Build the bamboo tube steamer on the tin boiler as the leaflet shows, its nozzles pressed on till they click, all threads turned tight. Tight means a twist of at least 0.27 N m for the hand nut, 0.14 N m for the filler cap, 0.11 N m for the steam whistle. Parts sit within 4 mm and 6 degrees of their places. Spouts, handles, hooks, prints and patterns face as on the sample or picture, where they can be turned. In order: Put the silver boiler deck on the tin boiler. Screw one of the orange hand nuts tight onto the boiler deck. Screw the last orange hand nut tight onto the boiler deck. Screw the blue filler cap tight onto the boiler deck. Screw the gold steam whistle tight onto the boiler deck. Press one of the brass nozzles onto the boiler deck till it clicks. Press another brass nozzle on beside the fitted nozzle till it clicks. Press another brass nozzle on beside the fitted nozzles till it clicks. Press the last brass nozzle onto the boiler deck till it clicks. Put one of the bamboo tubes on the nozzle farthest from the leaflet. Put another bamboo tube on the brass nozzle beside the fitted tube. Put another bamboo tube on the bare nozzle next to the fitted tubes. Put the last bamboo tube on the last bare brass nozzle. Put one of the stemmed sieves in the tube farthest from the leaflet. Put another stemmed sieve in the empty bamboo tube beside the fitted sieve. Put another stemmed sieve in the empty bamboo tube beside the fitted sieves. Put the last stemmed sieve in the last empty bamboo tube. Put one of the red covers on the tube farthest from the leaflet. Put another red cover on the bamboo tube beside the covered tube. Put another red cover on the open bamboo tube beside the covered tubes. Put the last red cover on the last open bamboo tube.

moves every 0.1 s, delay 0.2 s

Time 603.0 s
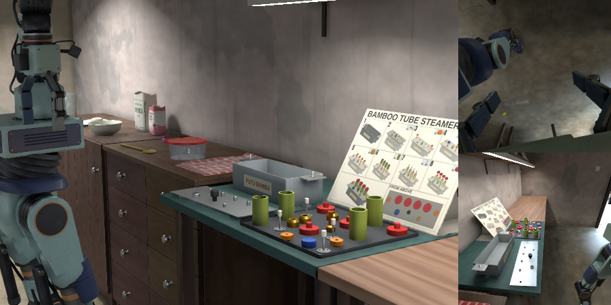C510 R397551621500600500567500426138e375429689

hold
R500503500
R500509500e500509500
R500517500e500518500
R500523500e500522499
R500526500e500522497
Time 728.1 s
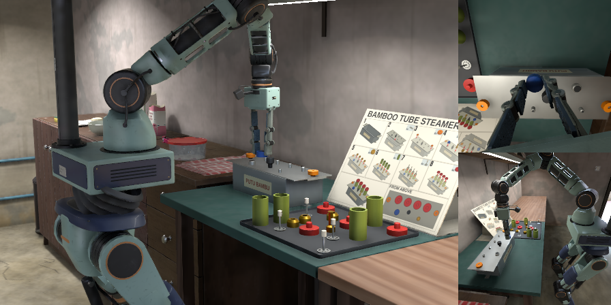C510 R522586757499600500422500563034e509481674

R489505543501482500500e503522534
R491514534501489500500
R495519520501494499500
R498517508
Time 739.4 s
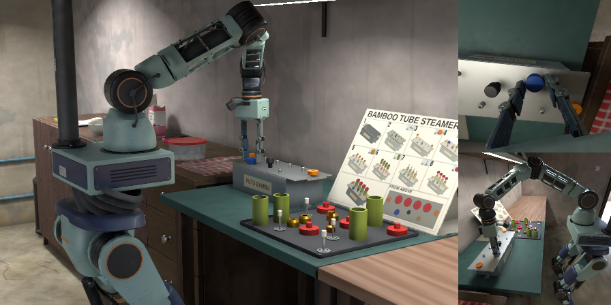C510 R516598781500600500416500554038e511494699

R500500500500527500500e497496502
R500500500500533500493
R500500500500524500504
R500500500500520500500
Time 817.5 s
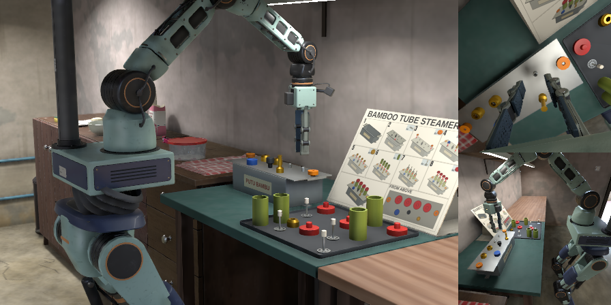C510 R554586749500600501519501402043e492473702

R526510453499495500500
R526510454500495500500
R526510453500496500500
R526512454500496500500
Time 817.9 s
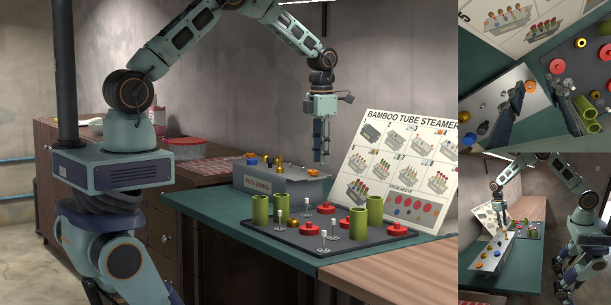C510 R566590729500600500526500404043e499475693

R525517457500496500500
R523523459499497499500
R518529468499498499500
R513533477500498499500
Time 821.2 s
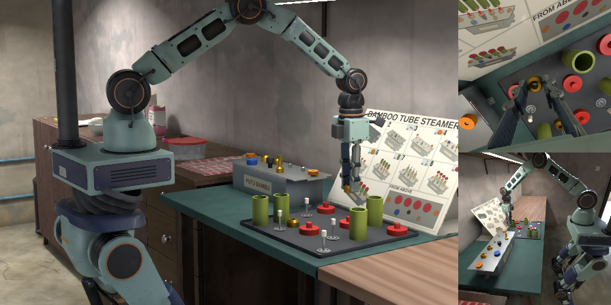C510 R580601704501600501535500406030e509483682

R476485543e487491516
R476489544e488493516
R475493546
R475495546
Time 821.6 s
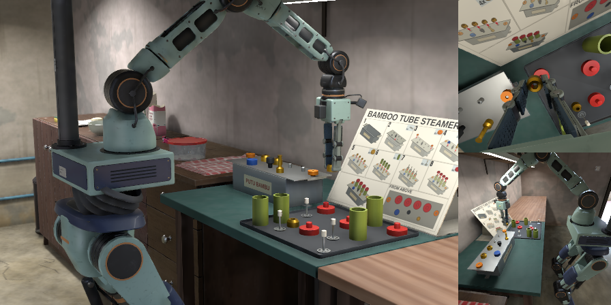C510 R570591722501600500535500406030e501476689

R475496545
R475496545
R475497545
R476498544
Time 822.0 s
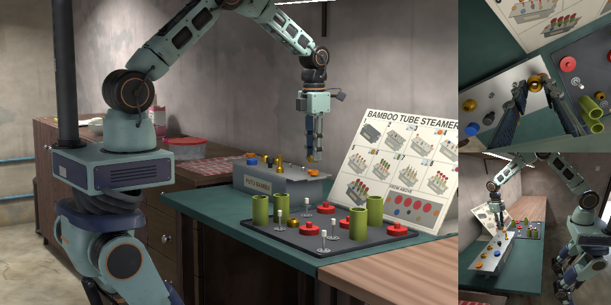C510 R559588742500600500535500406030e495474698

R479503539
R483508531
R490512519
R495513509
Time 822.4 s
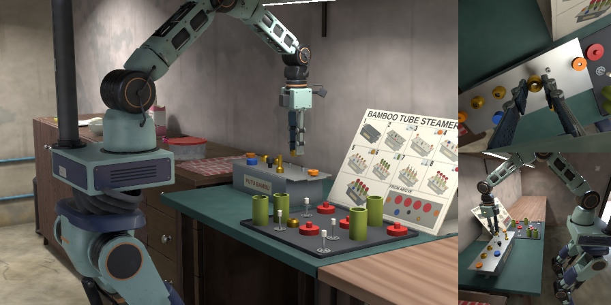C510 R548588761500600500535500406030e491476707

R499509502
hold
hold
hold
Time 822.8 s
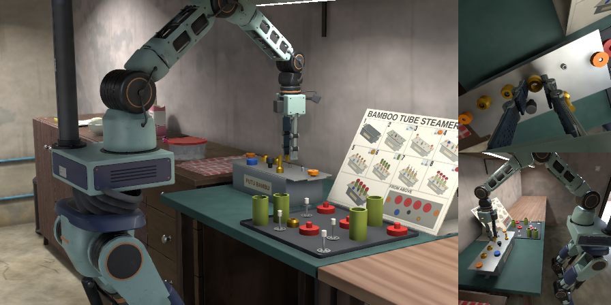C510 R545593766500600500535500406030e491479711

R500500500
R500502500
R500504500
R500504500
R500504500
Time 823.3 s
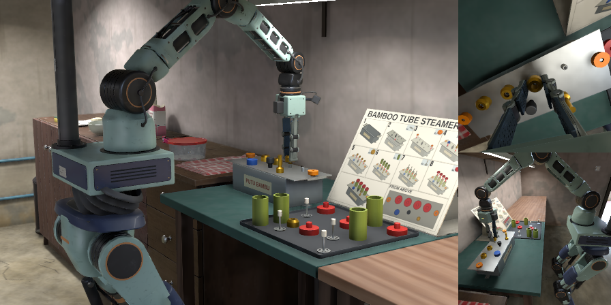C510 R545594766500600501535500406030e491479711

R500504499
R500505499
R500504500
R500505500
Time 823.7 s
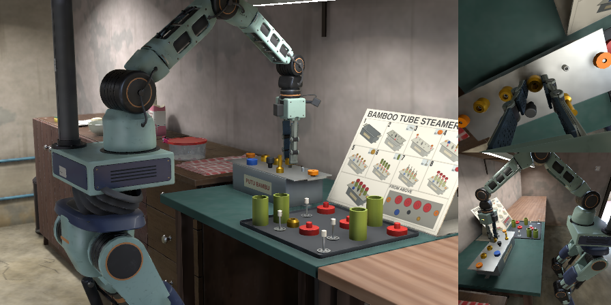C510 R545596766500600500535500406030e492480711

R500506500
R500507500
hold
hold
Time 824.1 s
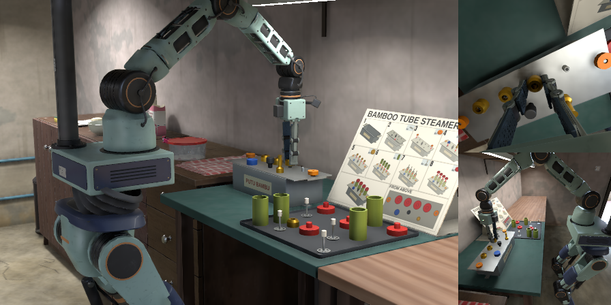C510 R545596766500600501535501406030e492480712

R500504500
hold
R500500500
hold
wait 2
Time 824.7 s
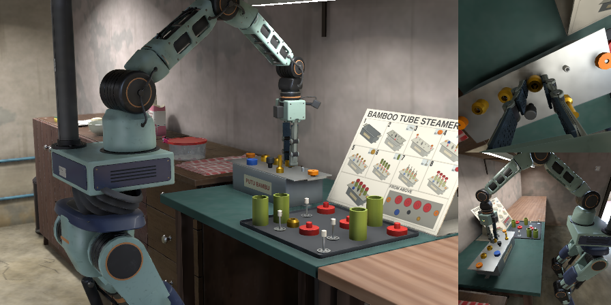C510 R545597766500600501535500406030e492480712

R500500500500500500510
R500500500500500500509
hold
hold
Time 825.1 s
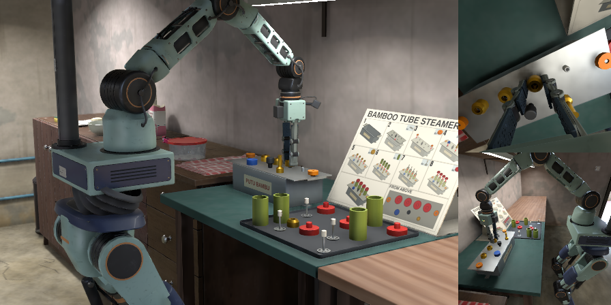C510 R545597766500600501535500406034e492480712

R500498500
R500491500
R500487500
R499489500
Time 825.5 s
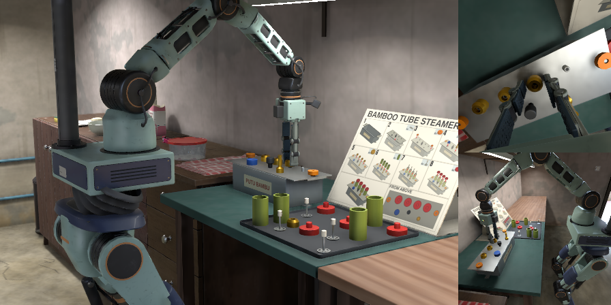C510 R545596766500600500535500406039e492480712

R499494500499500500470
hold
hold
R500501500
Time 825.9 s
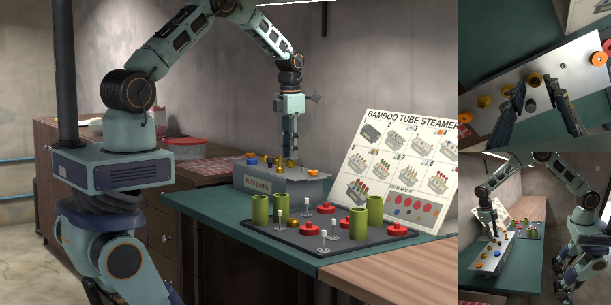C510 R545592766500600500535500406038e491478711

hold
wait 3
R500501500
R500503500
R500504500
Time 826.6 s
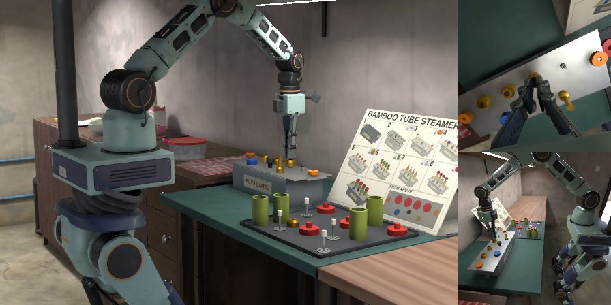C510 R545592766500600500535500406009e491479711

R500505500
R500505500
R500507500
R500510500
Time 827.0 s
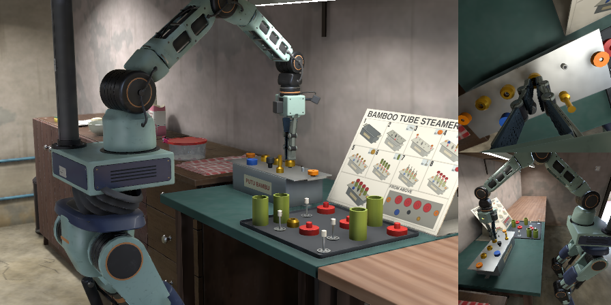C510 R545593766500600500535500406009e491479711

R500512500500500501500
R500513500
R500515500
R500517500
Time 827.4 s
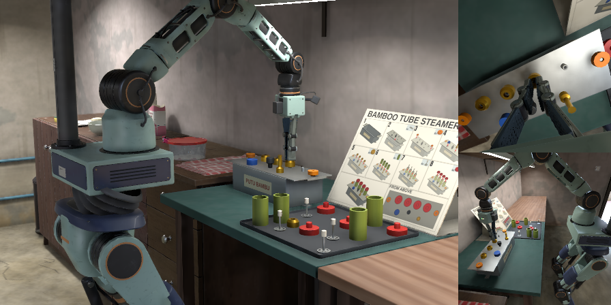C510 R545594766500600500535500406009e491479712

R500519500
R500520500
R500520500
R500522500
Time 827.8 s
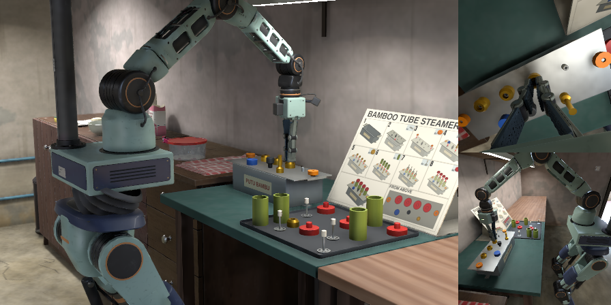C510 R545595766500600500535500406009e492480712

hold
R502503501
R501503501
hold
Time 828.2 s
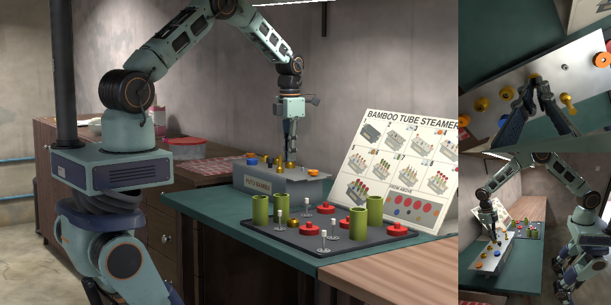C510 R545595766501600500535500406009e492480712

hold
hold
hold
R498490498
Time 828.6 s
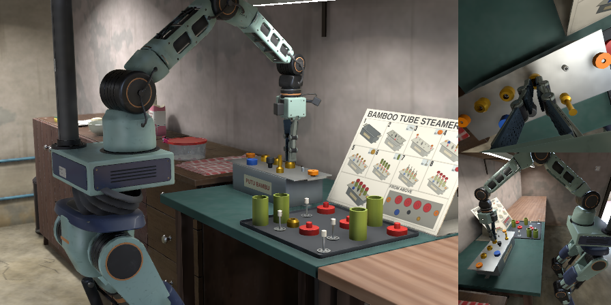C510 R545595766500600500535500406009e492480712

R498478495500499500500
R499468486501496500500
R498470474500494500500
R498479461500490500500
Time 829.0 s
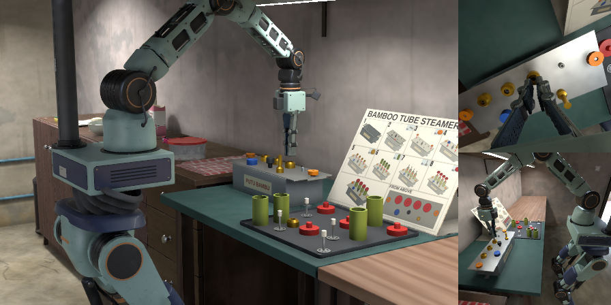C510 R545589765500600500537500407009e490477710

R497490452500485500534
R497501448500482501500
R497507447499481501500
R497510448499480500500
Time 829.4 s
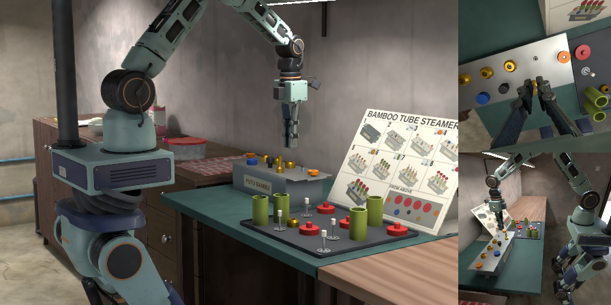C510 R544581746501600501553501415015e486467698

R497512449500479500500
R497513448500479501500
R497513447499480501500
R497513446499479500500
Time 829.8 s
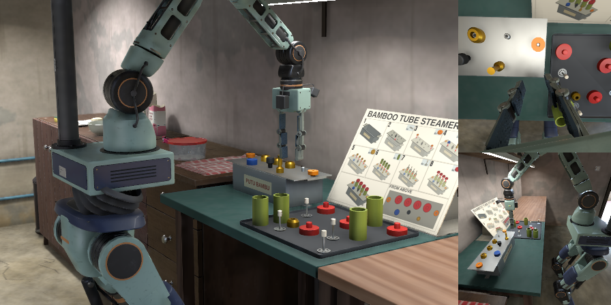C510 R543586723500600501577501436043e485461686

R496512448500479500500
R496513447500479500500
R497513449499481500500
R497517452499484500500
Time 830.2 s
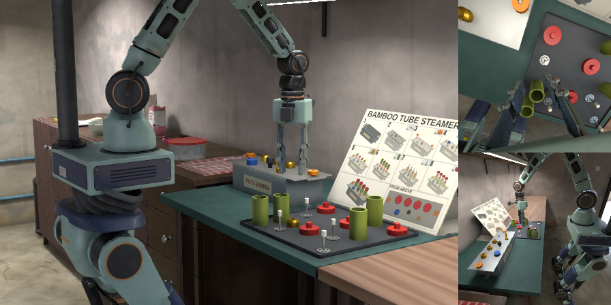C510 R542591700500600501593501463043e485459674

R498523460500487500500
R499529475500491500500
R499533488499494500500
R499528497
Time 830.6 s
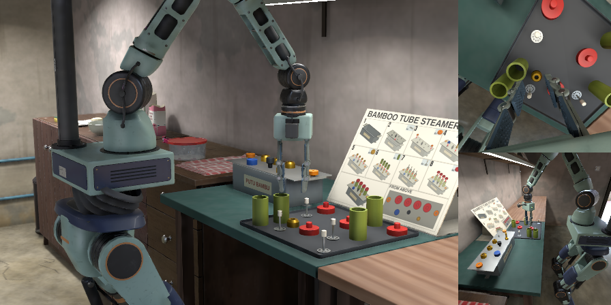C510 R541600680500600501599500485043e487460664

R500521499
R500511500
hold
hold
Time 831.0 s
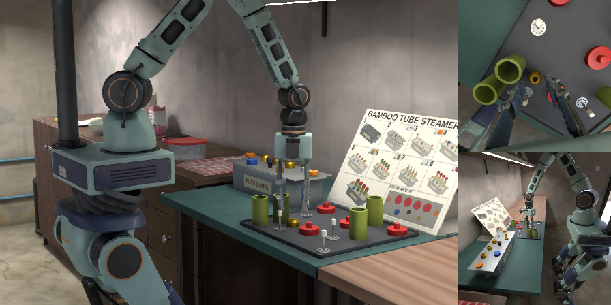C510 R540611678500600500599500488043e495466663

hold
R500510500
R500519500
R501520500
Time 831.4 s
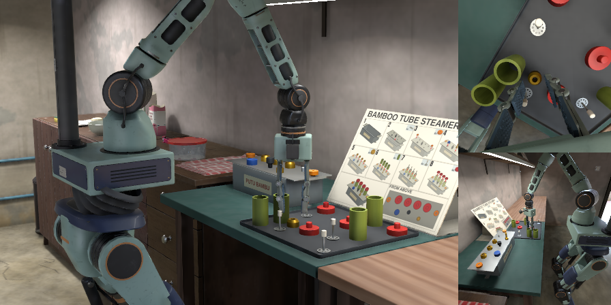C510 R541612679500600500599500488043e496466663

R500515500
R500509499
hold
R500500500
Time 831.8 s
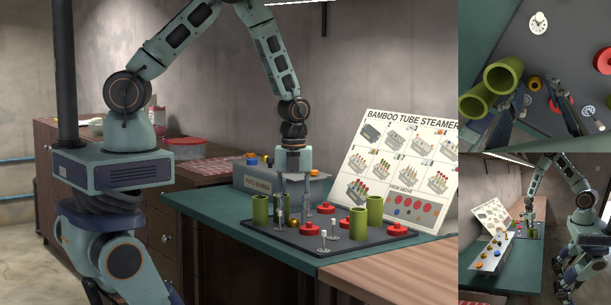C510 R540620678500600500599500488043e501471665

R499500501500499500475
hold
R500500500500500500500
hold
